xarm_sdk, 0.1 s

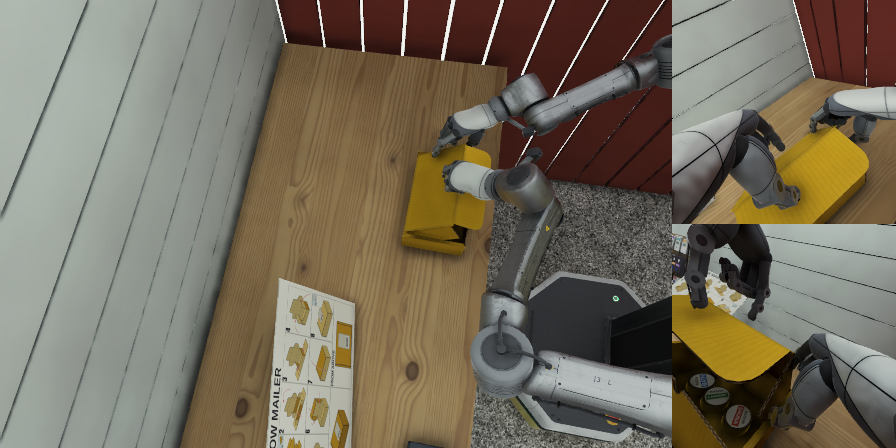R 581 -327 118, 34 37 -86, 84 28 46, 34, tips 13 18 134, 16 89 136, 7 47 76, -11 44 67. L 545 -215 199, 1 -18 -98, -97 24 -6, 37, tips 13 -14 134, 16 -87 135, 7 -47 80, -11 -44 71. Base. Camera 659 328 1388, 13 -31 -94, -98 -18 -7
right.set_servo_cartesian([581.3, -327.1, 117.6, 152.1, -12.7, 115.3])
right.set_gripper_position(278)
right.move_thumb(13.2, 17.7, 133.9)
right.move_index(16.2, 88.7, 135.5)
right.move_middle(6.8, 46.9, 76.3)
right.move_ring(-10.7, 43.7, 67.5)
left.set_servo_cartesian([544.9, -215.3, 198.6, -176.7, -10.1, -104.2])
left.set_gripper_position(303)
left.move_thumb(12.6, -14.0, 134.0)
left.move_index(16.0, -87.4, 135.2)
left.move_middle(7.0, -47.0, 79.7)
left.move_ring(-10.8, -43.6, 71.2)
base.move(0.0, 0.0, 0.0)

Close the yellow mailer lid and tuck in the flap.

right.set_servo_cartesian([581.2, -327.4, 116.6, 152.3, -12.7, 115.2])
right.set_gripper_position(259)
right.move_thumb(12.8, 18.3, 133.7)
right.move_index(16.3, 84.6, 135.5)
right.move_middle(6.8, 46.9, 76.6)
right.move_ring(-10.8, 43.7, 67.8)
left.set_servo_cartesian([543.4, -249.2, 197.1, -178.1, -8.5, -102.7])
left.set_gripper_position(298)
left.move_thumb(12.1, -14.3, 134.0)
left.move_index(16.0, -87.6, 135.2)
left.move_middle(7.0, -47.0, 79.9)
left.move_ring(-10.8, -43.6, 70.9)
base.move(0.2, 0.0, 0.0)
